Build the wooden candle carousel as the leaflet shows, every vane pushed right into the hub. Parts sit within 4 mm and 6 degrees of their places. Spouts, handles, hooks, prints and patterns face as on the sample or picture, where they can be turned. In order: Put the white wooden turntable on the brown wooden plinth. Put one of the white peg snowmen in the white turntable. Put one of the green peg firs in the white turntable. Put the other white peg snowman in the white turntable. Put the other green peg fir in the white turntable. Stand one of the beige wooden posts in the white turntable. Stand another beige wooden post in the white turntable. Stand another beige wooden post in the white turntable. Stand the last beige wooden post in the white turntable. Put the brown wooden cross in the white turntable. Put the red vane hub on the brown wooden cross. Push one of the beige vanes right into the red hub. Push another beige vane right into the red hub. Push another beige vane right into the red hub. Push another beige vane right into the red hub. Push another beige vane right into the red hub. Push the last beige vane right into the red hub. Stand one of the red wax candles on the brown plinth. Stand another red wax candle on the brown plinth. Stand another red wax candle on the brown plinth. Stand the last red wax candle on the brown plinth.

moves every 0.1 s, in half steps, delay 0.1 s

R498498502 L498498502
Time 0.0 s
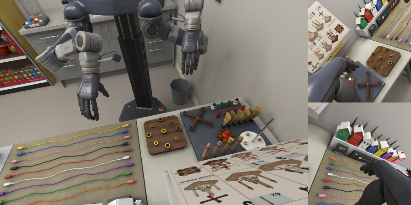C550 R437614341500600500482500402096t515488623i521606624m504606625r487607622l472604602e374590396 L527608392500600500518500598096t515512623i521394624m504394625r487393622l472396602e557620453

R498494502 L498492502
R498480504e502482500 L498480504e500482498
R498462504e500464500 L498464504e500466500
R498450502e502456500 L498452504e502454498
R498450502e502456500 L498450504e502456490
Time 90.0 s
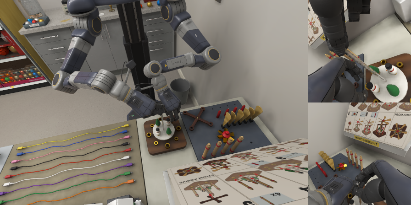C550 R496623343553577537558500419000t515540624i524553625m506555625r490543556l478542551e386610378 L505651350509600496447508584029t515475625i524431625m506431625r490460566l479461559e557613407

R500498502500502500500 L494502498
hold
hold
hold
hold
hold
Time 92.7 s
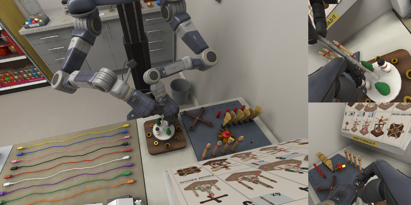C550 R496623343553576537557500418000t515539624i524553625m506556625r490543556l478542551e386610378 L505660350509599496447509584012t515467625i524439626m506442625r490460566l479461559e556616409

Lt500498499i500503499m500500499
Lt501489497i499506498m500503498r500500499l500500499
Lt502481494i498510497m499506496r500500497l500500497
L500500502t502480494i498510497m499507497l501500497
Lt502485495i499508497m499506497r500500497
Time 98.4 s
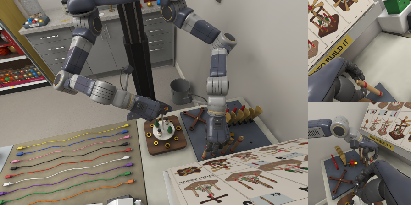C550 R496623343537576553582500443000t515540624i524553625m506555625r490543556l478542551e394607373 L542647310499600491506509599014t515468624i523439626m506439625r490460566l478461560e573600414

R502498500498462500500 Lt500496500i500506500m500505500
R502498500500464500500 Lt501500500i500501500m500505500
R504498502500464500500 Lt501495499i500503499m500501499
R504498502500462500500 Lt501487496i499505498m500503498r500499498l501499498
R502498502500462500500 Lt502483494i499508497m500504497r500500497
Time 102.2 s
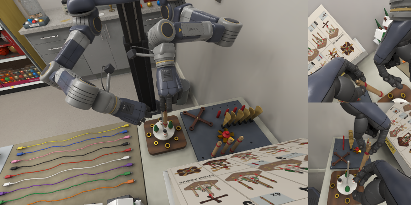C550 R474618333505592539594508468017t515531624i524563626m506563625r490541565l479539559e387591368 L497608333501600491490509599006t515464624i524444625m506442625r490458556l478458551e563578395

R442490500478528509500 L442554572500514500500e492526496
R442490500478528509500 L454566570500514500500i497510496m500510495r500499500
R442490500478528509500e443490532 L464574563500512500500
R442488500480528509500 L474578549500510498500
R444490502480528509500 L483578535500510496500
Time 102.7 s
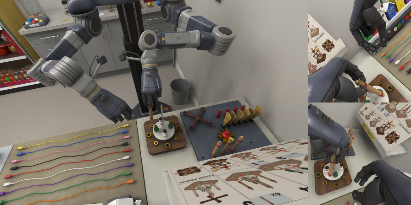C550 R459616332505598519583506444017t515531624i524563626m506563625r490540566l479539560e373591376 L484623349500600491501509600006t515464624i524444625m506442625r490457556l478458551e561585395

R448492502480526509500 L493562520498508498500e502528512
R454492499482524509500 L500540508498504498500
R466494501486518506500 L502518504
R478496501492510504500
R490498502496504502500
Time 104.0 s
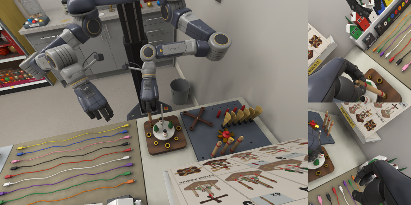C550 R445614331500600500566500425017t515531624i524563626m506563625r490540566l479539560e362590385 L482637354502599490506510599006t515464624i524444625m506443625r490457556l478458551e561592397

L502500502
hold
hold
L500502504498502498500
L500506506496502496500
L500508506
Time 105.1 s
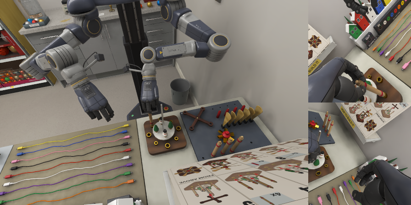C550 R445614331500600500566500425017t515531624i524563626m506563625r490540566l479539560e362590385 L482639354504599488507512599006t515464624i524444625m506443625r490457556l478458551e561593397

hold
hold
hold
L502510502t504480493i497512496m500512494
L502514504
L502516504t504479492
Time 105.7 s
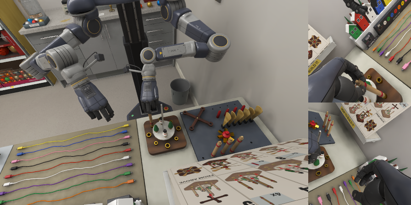C550 R445614331500600500566500425017t515531624i524563626m506563625r490540566l479539560e363590385 L482640354504599487507513599006t515464624i524444626m506443625r490457556l478458551e560594398

L502520504
L504524504
L504526502e500504502
L502526502
L502524504t503479492i498512495m498511495
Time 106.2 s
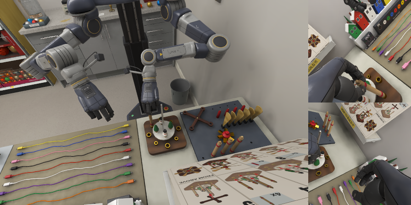C550 R445614331500600500566500425017t515531624i524563626m506563625r490540566l479539560e363590385 L482642354503599487507513599006t515464624i523443626m507442625r490457556l478458551e561595398

hold
hold
hold
hold
L502516506502498500500
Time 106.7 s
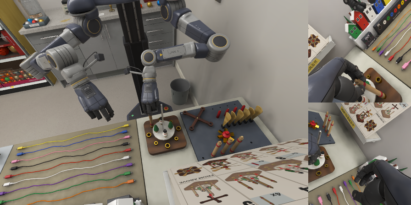C550 R445614331500600500566500425017t515531624i524563626m506563625r490540566l479539560e363590385 L482642354503599486507513599004t513461623i524444626m505441626r490457556l478458551e561595398

L502512506
L500506506500500498500
L500502508t503486495i498509497m500509496
L500502506t501495499i499503499m500503499
Lt500501500i500499500m500499500
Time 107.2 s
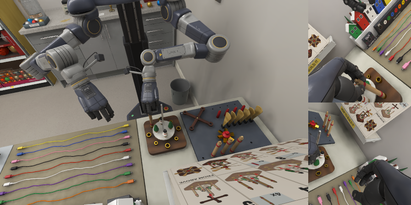C550 R445614330500600500566500425017t515531624i524563626m506563625r490540566l479539560e363590385 L482642354504599486507514599004t513461623i524444626m505441626r490457556l478458551e560595398

Lt500502500i500498500m500498500
Lt500503500i500497500m500497500
Lt500504500i500496500m500496500
Lt501508500i500493499m501495499r500501502l501502502
Lt502507501i499493499r500502506l500501503
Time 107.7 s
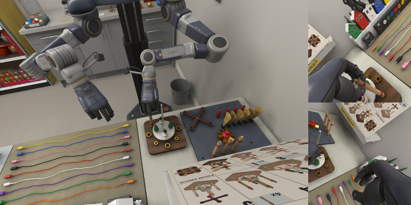C550 R445614331500600500566500425017t515531624i524563626m506563625r490540566l479539560e362590385 L482643354504599486507513599013t513465623i525439626m505436626r490457556l478458551e560595398

Lt502504501i499496500m501499499r500501504l501502505
Li499499500r500501503l500501503
Li500501500m501501500r500500502
Ll500500502
Li500501500r500500502
L500498502t500501500r500500502
L500496502r500500502l501500502
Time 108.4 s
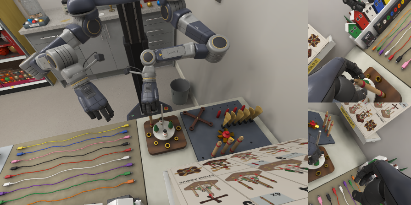C550 R445614331500600500566500425017t515531624i524563626m506563625r490540566l479539560e362590385 L482643354504599486507513599021t515471624i524435625m507435625r490459563l478460557e560595398

L502486504r500500502
L502476504
L500468502r500501501
L500460502r500501501e502478492
L504452500500502500500e508470494
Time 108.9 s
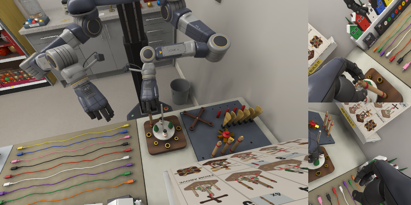C550 R445614331500600500566500425017t515531624i524563626m506563625r490540566l479539560e362590385 L482638354504599486507513599022t515472624i524435625m507435625r490459565l479460559e560593397

L510446496500506502500e514470502
L528434485502508502500e530464513
L545422475502508502500e539458523
L559420466e547458530
L567426462500502500500
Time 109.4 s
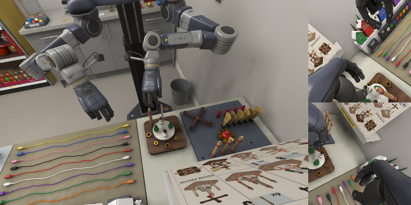C550 R445614331500600500566500425017t515531624i524563626m506563625r490540566l479539560e362590385 L489619350502599487512512598022t515472624i524435625m507435625r490460566l479460559e569581401

L577438455
L580450451502500502500
L586466449502498502500
L590482449e529498537
L592494447e523504533
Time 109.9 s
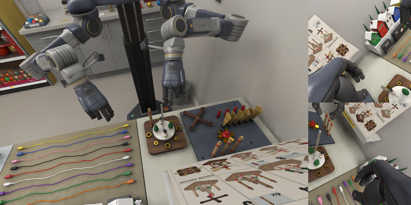C550 R445614331500600500566500425017t515531624i524563626m506563625r490540566l479539560e362590385 L510606337502599489512511599022t515472624i524435625m507435625r490460566l479460559e579578411

L594502447502500502500e515508524
L590516449502502502500e511516520
L586530449e507522516
L581548453500502500500e500530510
L573564460502502500500e496536506
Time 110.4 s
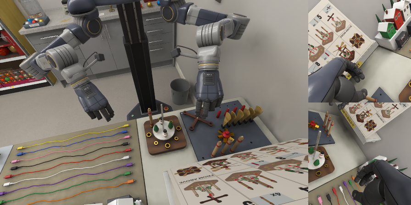C550 R445614331500600500566500425017t515531624i524563626m506563625r490540566l479539560e362590385 L535610322500600490513510599022t515472624i524435625m507435625r490460566l479460559e581582416

L565574464500502500500e494536504
L557580466500502500500
L547582474
L533578481500502500500
L518560491
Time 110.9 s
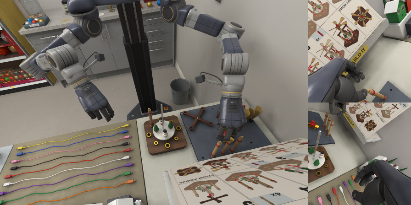C550 R445614331500600500566500425017t515531624i524563626m506563625r490540566l479539560e362590385 L550630313499600492514508599022t515472624i524435625m507435625r490460566l479460559e579591417

L506536500
L500516502
hold
hold
hold
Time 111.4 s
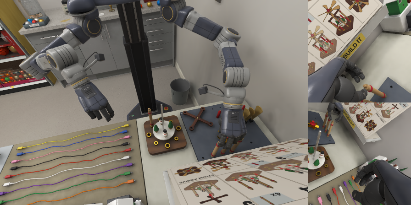C550 R445614331500600500566500425017t515531624i524563626m506563625r490540566l479539560e362590385 L552639311499600492515508599022t515472624i524435625m507435625r490460566l479460559e578596417

L500506504e500498500
L500514506500500502500e500502502
L502524506
L500530504
L500526502498500500500
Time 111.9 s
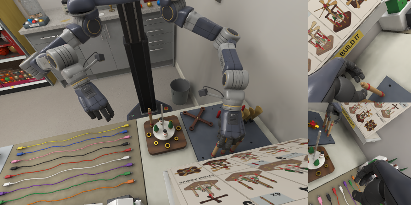C550 R445614331500600500566500425017t515531624i524563626m506563625r490540566l479539560e362590385 L553643312498600492515508599022t515472624i524435625m507435625r490460566l479460559e578597418

L498518502
hold
L500502502
L500498502
Lt500495500i500504500m500505500
hold
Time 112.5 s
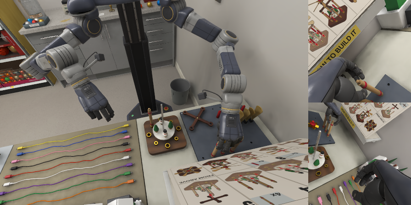C550 R445614331500600500566500425017t515531624i524563626m506563625r490540566l479539560e362590385 L553647312498600491515509598021t515472624i524435625m507435625r490460566l479460559e577599418

Li500505500m500506500
Lt500496500i500505500m500506500
Lt500496500i500505500m500506500
Lt500498500i500505500m500506500
Lt500497499i500501500m500502499
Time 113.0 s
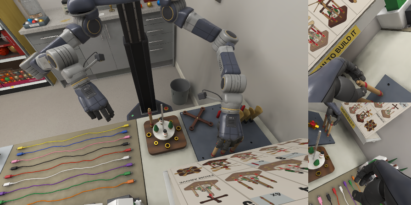C550 R445614331500600500566500425017t515531624i524563626m506563625r490540566l479539560e362590385 L553647312498600491515509598009t515466625i524442626m507443626r490460566l479460559e577599418

Lt501489496i499503498m499504497r500499498l500500499
Lt502482494i498505497m499506496r500500497l500500497
Lt502482494i498507497m499508496
Li498508497m500509495r500500497
Lr500500497l501499498
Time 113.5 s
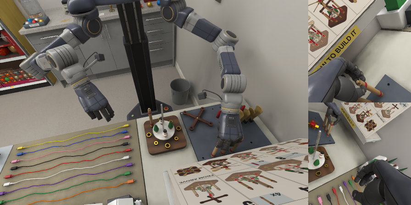C550 R445614331500600500566500425017t515531624i524563626m506563625r490540566l479539560e362590385 L553647312499600491515509598007t515464624i523442625m506443626r490460563l479460557e577599418

Ll501499498
Lr500500497l501499498
Lt501485494l500500498
L500492502
L500482502r500499497l500500498
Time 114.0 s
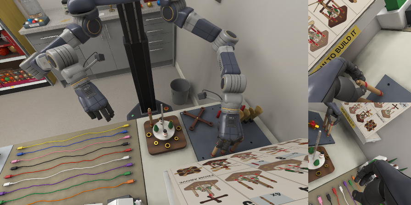C550 R445614331500600500566500425017t515531624i524563626m506563625r490540566l479539560e362590385 L553647312499600491515509598007t515464624i523442625m507443626r490460559l479459554e577599418

L496470502500504500500
L492464504500508500500
L476462507500516500500r500499499l500499499
L454466513500526500500e502484492
L432470516498534500500e500486490
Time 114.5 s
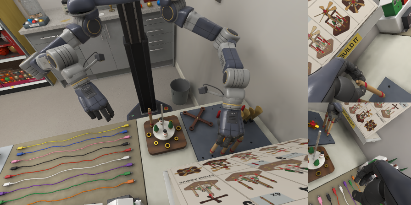C550 R445614331500600500566500425017t515531624i524563626m506563625r490540566l479539560e362590385 L549639313498600491524509597007t514464624i523443625m507443625r490459557l478459552e578596417

L423476519498536498500t502485495m499510495r499498499
L419482519498536498500
L416482517498536500500
L411484517498536500500
L407484517498536500500e479496469
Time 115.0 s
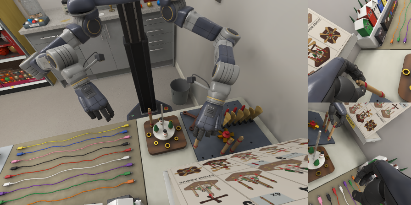C550 R445614331500600500566500425017t515531624i524563626m506563625r490540566l479539560e362590385 L528633317496599490555510583007t514464624i523443625m507443625r490457556l478458551e575595413

L401484517498536500500e475492465
L399486519498534500500e471494463
L397490521498532500500e467498463
L399496523498530498500e463500461
L413506529498528500500e467506471
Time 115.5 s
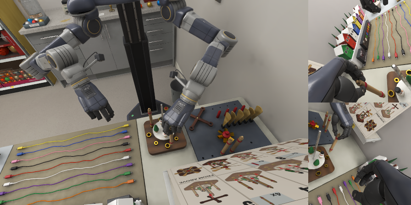C550 R445614331500600500566500425017t515531624i524563626m506563625r490540566l479539560e362590385 L503630321494599490577511563007t514464624i523443625m507443625r490457556l478458551e569594405

L435520536500528500500
L461528531500524500500
L485528519500514502500
L496522508500506502500
hold
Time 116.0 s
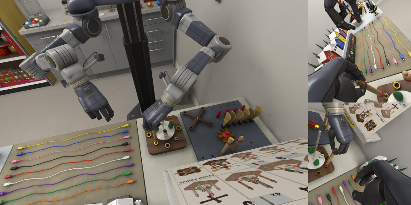C550 R445614331500600500566500425017t515531624i524563626m506563625r490540566l479539560e362590385 L487636328492599492589511544007t514464624i523443625m507443625r490457556l478458551e563598402

hold
L502498502
hold
hold
L498504500
L498508500
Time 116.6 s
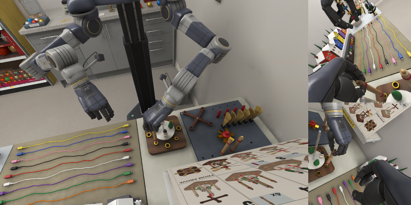C550 R445614331500600500566500425017t515531624i524563626m506563625r490540566l479539560e362590385 L487637328492599492589511544007t514464624i523443625m507443625r490457556l478458551e563599402

L498506500
L500504500
L500506502
L500510504
L502508504t503485495i499507498m498511495
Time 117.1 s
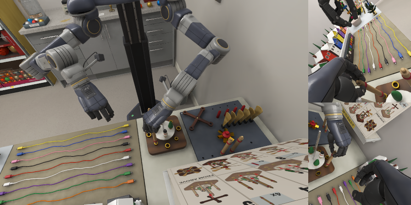C550 R445614331500600500566500425017t515531624i524563626m506563625r490540566l479539560e362590385 L487639328491599491589511544007t514464624i523443625m507443625r490457556l478458551e562600402

L502508504
L500508502
hold
Li498509497m501507496
L502506504
Lt502484495i498510496m500508496
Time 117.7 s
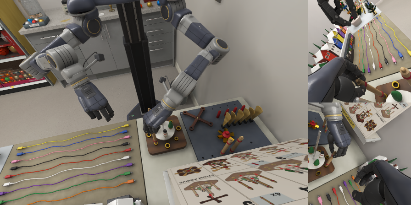C550 R445614331500600500566500425017t515531624i524563626m506563625r490540566l479539560e363590385 L487640327491599491589512544005t516463623i524442626m506445625r490457556l478458551e562600402

L502510504t502483494i498511496m500509495
L502512504500500500500
L504516506i497512496
L504520506500502500500m499510495
L504524506500502502500t501483494i497512495
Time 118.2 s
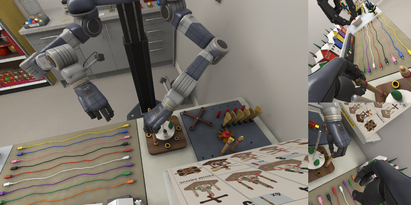C550 R445614331500600500566500425017t515531624i524563626m506563625r490540566l479539560e363590385 L487641328491599490589513543005t516463623i524441626m506445625r490457556l478458551e562602403

L504526506500500502500
L504526506
L504524504t502486495i496514495m501508496
hold
Lt502485494i496513496
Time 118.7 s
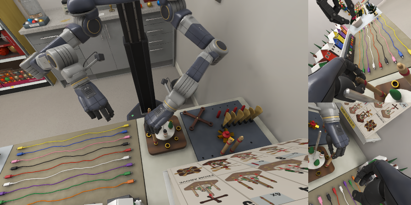C550 R445614331500600500566500425017t515531624i524563626m506563625r490540566l479539560e363590385 L488642328489599489589515543001t515460622i525439626m506448624r490457556l478458551e563603404

hold
hold
L504516506502500500500
L506512506502500502500e504502506
L506506504502500504500
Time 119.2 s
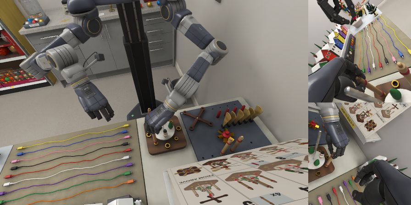C550 R445614331500600500566500425017t515531624i524563626m506563625r490540566l479539560e363590385 L488642328487599489589516543002t516459622i525438626m506447624r490457556l478458551e563604405

L506502504t501489496i498511497m499505498
L504502504500500502500t500496499i499504499m500502499
Lt500501500i500499500m500499500
Lt500502500i499498500m501497500
L500502504t500504500i499497500m500496500
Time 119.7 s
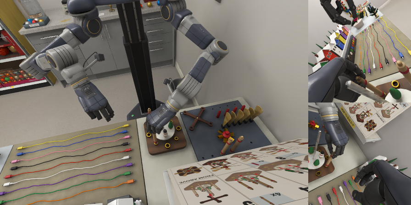C550 R445614331500600500566500425017t515531624i524563626m506563625r490540566l479539560e362590385 L489642328486598489588518543003t516460622i526436627m506447624r490457556l478458551e564604406

Lt500505500i499497499m500495500
Lt499509501m500489501r500502504l500501502
Li499500498m500488501r500501503l501502505
Lt499505501i499501499m500490501r500502507l500501504
Li499502500m500498501r500500504
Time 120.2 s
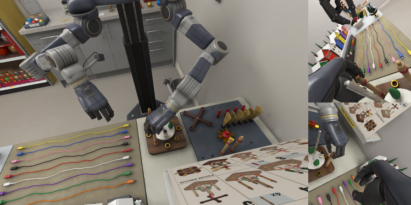C550 R445614331500600500566500425017t515531624i524563626m506563625r490540566l479539560e362589385 L489643328486598489588518543021t515470623i524433625m506434625r490459560l478460555e564604406

Lt500501501r500500504l501502503
Lt500501501i500502500r500500502l501502503
L502496502r500500502l501501503
L502486502i500502500r500500502
L500474502i500502500
L500466502r500501501
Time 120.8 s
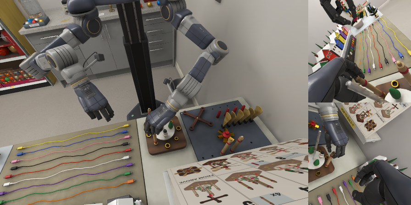C550 R445614331500600500566500425017t515531624i524563626m506563625r490540566l479539560e362589385 L489641328486598489588518543021t515471625i524435626m506435625r490459565l479461559e564603406

L502460502r500501501l500500501
L508458502500498500500
L520458497502494500500i500499500
L550466492502484498500e524474507
L580476485502474498500e535478523
